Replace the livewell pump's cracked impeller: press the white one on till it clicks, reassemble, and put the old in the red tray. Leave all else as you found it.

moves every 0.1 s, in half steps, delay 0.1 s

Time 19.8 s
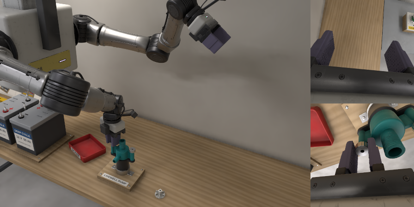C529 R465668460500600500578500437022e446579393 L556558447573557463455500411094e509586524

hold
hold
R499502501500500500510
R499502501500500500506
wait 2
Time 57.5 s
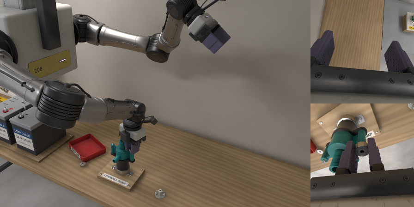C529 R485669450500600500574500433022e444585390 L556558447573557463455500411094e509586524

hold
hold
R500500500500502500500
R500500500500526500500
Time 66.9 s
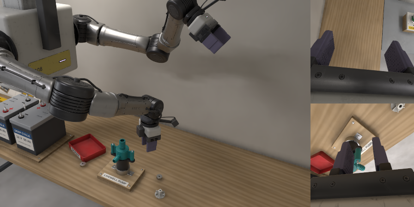C529 R499662451501600500544500410036e448583396 L556558447573557463455500411094e509586524

R400472514500474500500
R414494513500478500500
R440514510501482501500
R468538506500488503500e499518499
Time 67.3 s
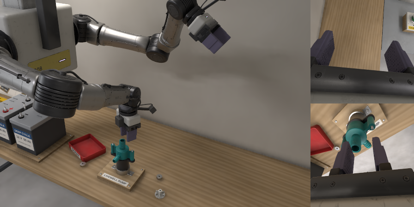C529 R479656454501600500560499420036e443577388 L556558447573557463455500411094e509586524

R487552502e505528510
R499548501e503530508
R500538500e502526507
R500522500e502512504
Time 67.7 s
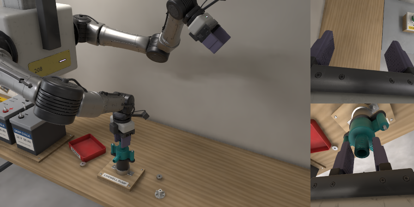C529 R475665455500600500564500423036e443582389 L556558447573557463455500411094e509586524

hold
R500500500
hold
R500500500500500500464
hold
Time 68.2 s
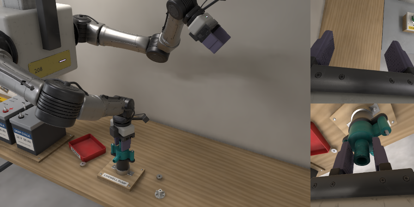C529 R475668455500600500564500423036e444584389 L556558447573557463455500411094e509586524

hold
hold
hold
hold
R500498500
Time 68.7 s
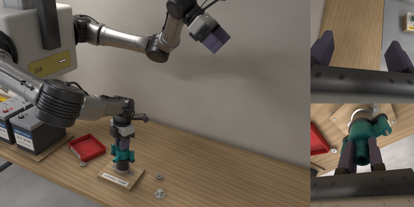C529 R475668455500600500564500423024e444584389 L556558447573557463455500411094e509586524

R500482500
R500462500
R501448499
R501442499
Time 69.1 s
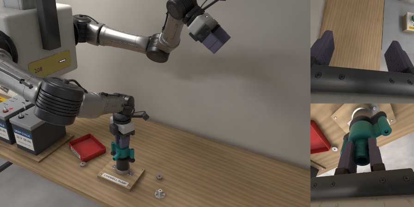C529 R475664455500600500564500423024e443582389 L556558447573557463455500411094e509586524

R500442503
R503444508
R510462531500502500500
R519486556
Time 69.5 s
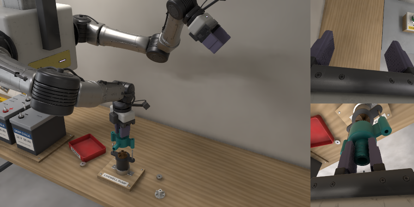C529 R475651456500600500564500423024e443574387 L556558447573557463455500411094e509586524

R527514577500502500500e540514569
R532534586e543526583
R531550588501502499500e536542582
R529560581501504499500e530552585
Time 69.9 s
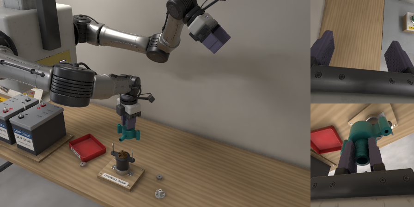C529 R481653471499600500563500422024e451577401 L556558447573557463455500411094e509586524

R526572573e522558580
R521580566501502499500e513564574
R519588553e504566566
R514596538500502500500e497568560
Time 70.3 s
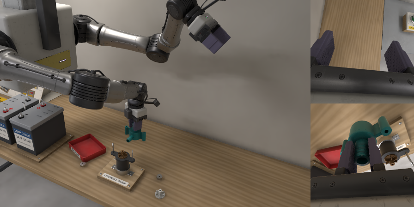C529 R486668487500600500561500421024e456589419 L556558447573557463455500411094e509586524

R508592521e492562544
R502580507
R501556499500500497500
R500534497
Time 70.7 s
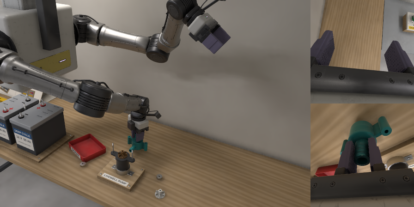C529 R488688493499600500561501420024e454603430 L556558447573557463455500411094e509586524

R501516499
R500506500
hold
hold
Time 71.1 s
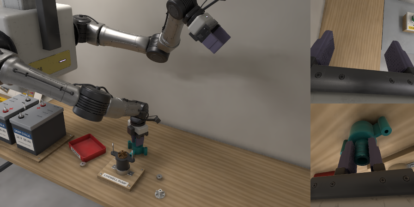C529 R488692493500600500561500421024e453606431 L556558447573557463455500411094e509586524

R500500500500500500510
R500500500500500500506
hold
hold
R500498500
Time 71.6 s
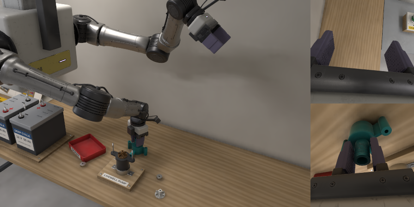C529 R488692493500600500561500421030e453606431 L556558447573557463455500411094e509586524

R500476500
R500448500
R501432499
R500428497e510448480
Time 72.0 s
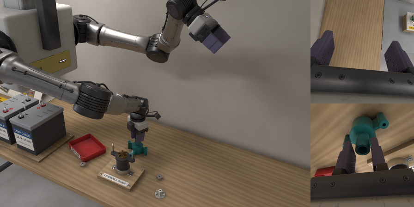C529 R488685493500600500561500421030e454602429 L556558447573557463455500411094e509586524

R495442485
R487462467
R479476437
R469480412
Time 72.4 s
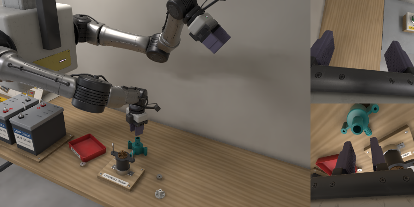C529 R486674488500600500561500421030e456593422 L556558447573557463455500411094e509586524

R465482400
R463486398e468466405
R466490404
R471496413
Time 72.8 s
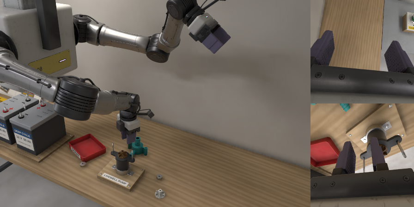C529 R479670466501600500561500421030e450587402 L556558447573557463455500411094e509586524

R479512440
R489524471
R495530490
R500530497
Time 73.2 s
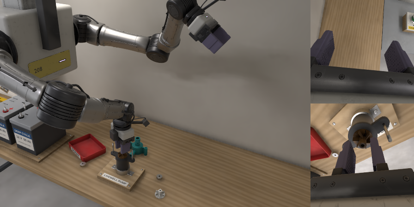C529 R475673455500600500561500421030e444586391 L556558447573557463455500411094e509586524

R500518500
R500506500
hold
R500500500
R500500500500500500470
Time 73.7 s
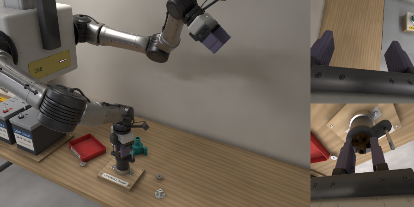C529 R475676455500600500561500421030e444589391 L556558447573557463455500411094e509586524

hold
hold
hold
hold
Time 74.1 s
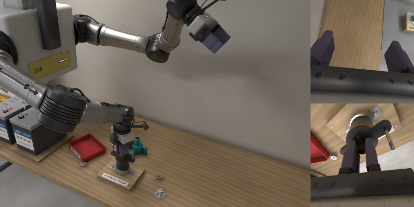C529 R475676455500600500561500421013e444589391 L556558447573557463455500411094e509586524

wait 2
R500494500
R500488500
R500482500
R500476500
R500470500
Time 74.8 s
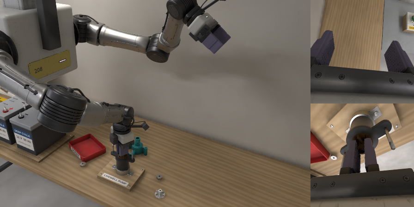C529 R475676455500600500561500421012e444589391 L556558448573557463455500411094e509586524

R500484500
R500488500
R500484500
R500484500
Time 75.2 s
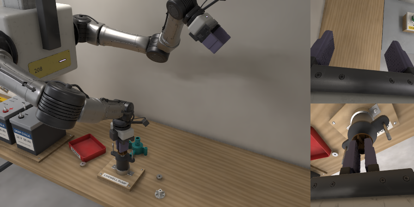C529 R475671455500600500561500421012e444586390 L556558447573557463455500411094e509586524

R500486500
R501490501
hold
R500500500
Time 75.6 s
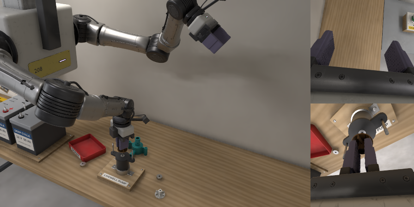C529 R475668455500600500561500420012e444584389 L556558447573557463455500411094e509586524

hold
R500500500
R499482504500502500500
R496460513500504500500
R493462531500506500500e513474518
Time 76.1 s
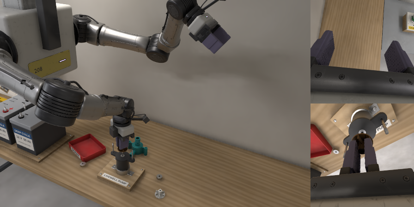C529 R475667455500600500560500420012e444583389 L556558447573557463455500411094e509586524

R491482551499508501500
R485510573500508500500
R481534586500508500500
R481552589500508500500
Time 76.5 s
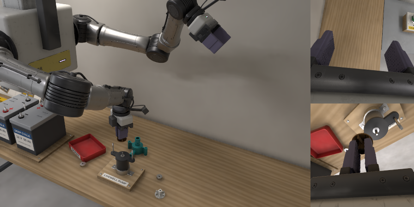C529 R473663466500600500556500417012e448581396 L556558447573557463455500411094e509586524

R484562586500508500500
R484568580503508500500
R482572576501508499500
R483576571500510500500
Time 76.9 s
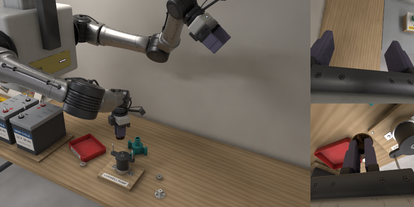C529 R469674482500600500551500414012e453594413 L556558447573557463455500411094e509586524

R486580569500510500500e487582564
R488576554501508499500e477588549
R490566540501506499500e469584534
R495550520500504500500e473562521
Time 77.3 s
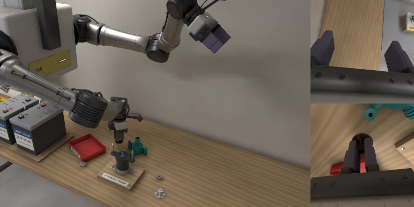C529 R465693499500600500544500410012e451611427 L556558447573557463455500411094e509586524

R499532507
R500516500
hold
R500500500
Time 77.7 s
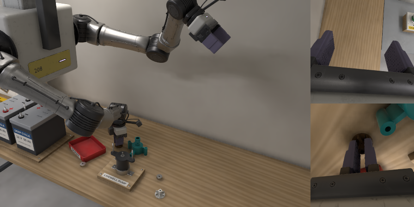C529 R465701502500600500543500410012e447620430 L556558447573557463455500411094e509586524

hold
R500500500500500500518
hold
hold
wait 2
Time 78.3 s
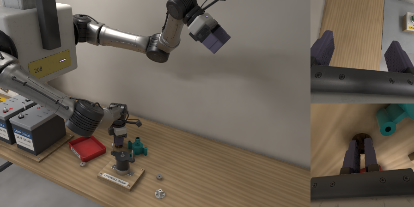C529 R465701502500600500543500410012e447620430 L556558447573557463455500411094e509586524

hold
R500498500
R503478497500502500500
R505454494
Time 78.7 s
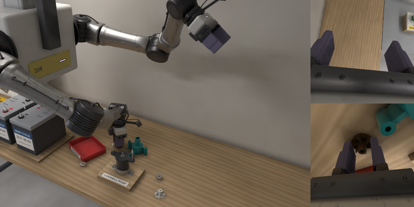C529 R465701502500600500543500410030e447620430 L556558447573557463455500411094e509586524

R515434478500506500500
R527426459500510500500
R540432442500512500500
R548446430500514500500
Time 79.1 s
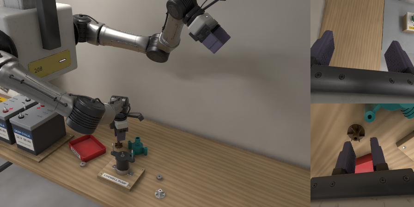C529 R467690499500600501540501408030e450612423 L556558447573557463455500411094e509586524

R552462423499514501500
R553474419499512501500
R556482416500512500500
R556490416500512500500
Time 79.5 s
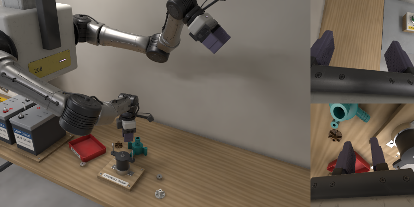C529 R479678481500600500529500404030e449604410 L556558447573557463455500411094e509586524

R557496417500514500500
R559502415500514500500e490490469
R557508414500512500500e490494475
R557512414499512499500e491498481
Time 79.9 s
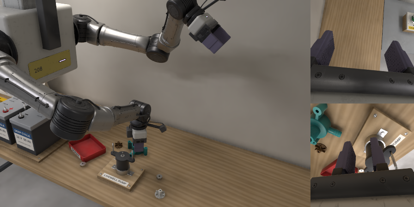C529 R492677462499600500519501402030e446602401 L556558447573557463455500411094e509586524

R556518416499512499500
R555522420500514500500
R555530420500514500500
R552538423500512500500
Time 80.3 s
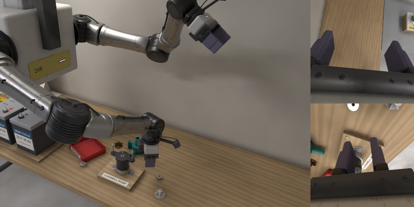C529 R504681443499600500510500400030e444603398 L556558447573557463455500411094e509586524

R543544436499512499500
R531546455499512499500
R519538477
R508526491501504499500
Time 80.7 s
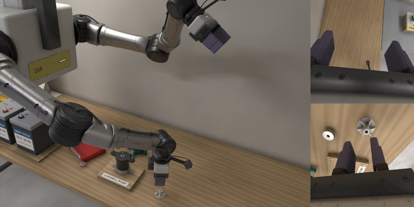C529 R513689430499600500501500400030e444609403 L556558447573557463455500411094e509586524

R501514499
R500506500499500499500
hold
hold
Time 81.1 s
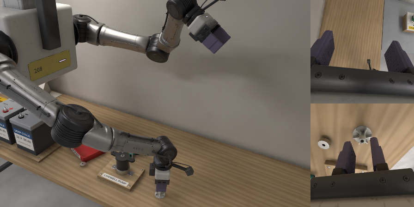C529 R515694427500600500498500400030e444612406 L556558447573557463455500411094e509586524

R499518501500500500503
R497536500
R496536502
R499524499
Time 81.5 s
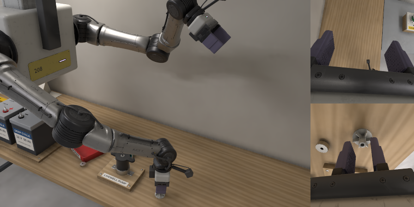C529 R514698428500600500499500400033e444614409 L556558447573557463455500411094e509586524

R500512497
R500504500
hold
hold
R500500500500500500467
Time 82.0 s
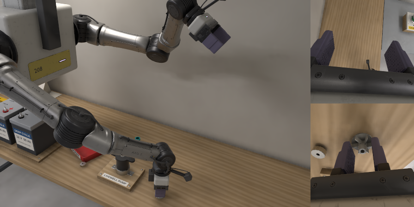C529 R514701428500600500499500400033e444616411 L556558447573557463455500411094e509586524

hold
hold
hold
hold
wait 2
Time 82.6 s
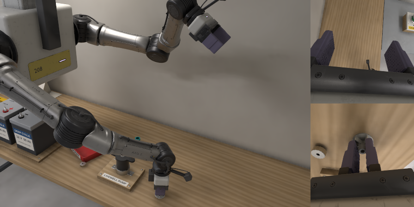C529 R514701428500600500499500400013e444616411 L556558447573557463455500411094e509586524

hold
R500496500
R499474501e503478479
R494448503e502460456
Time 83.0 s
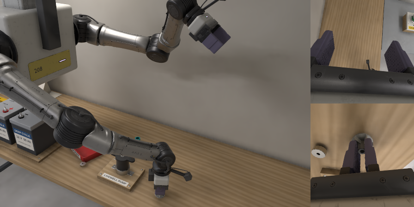C529 R514700428500600500499500400012e444616411 L556558447573557463455500411094e509586524

R485424508
R472412518
R461408527
R453412533
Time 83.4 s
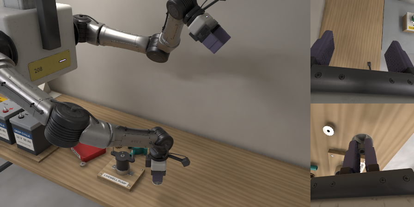C529 R510683431501600500499500400012e443606398 L556558447573557463455500411094e509586524

R446420538e490446455
R441426541
R434432545
R431440548
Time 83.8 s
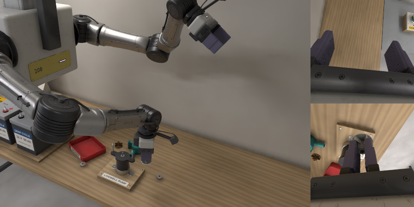C529 R498666439501600500499500400012e440594388 L556558447573557463455500411094e509586524

R427454553
R424472553
R434502545e500500500
R448528536
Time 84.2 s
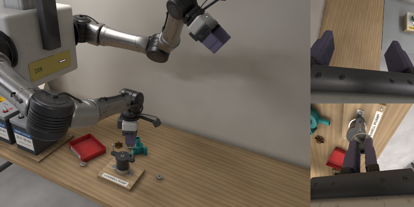C529 R483657449501600500499500400012e439589384 L556558447573557463455500411094e509586524

R466548525
R481558515
R492548506
R497530503
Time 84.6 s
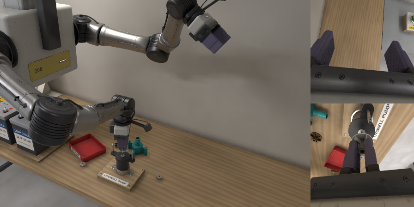C529 R475668455500600500499500400012e439595386 L556558447573557463455500411094e509586524

hold
R500504500
hold
R500500500
hold
R500504500
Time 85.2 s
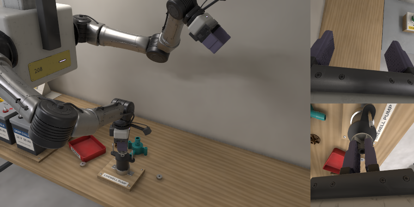C529 R475671455500600500499500400012e439597386 L556558447573557463455500411094e509586524

R500510500
R499512501
R499510501
R500506500
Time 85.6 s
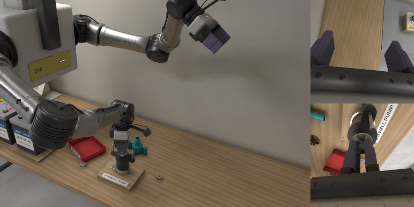C529 R475673455500600500499500400012e439598387 L556558447573557463455500411094e509586524

hold
hold
R500510500
R500518500
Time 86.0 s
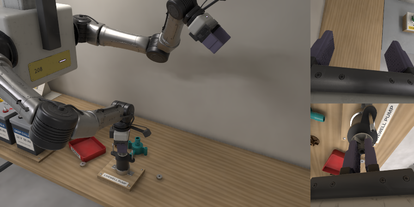C529 R475673455500600500499500400012e439599387 L556558447573557463455500411094e509586524

R500522500
R500520500
R500520500
R500526500
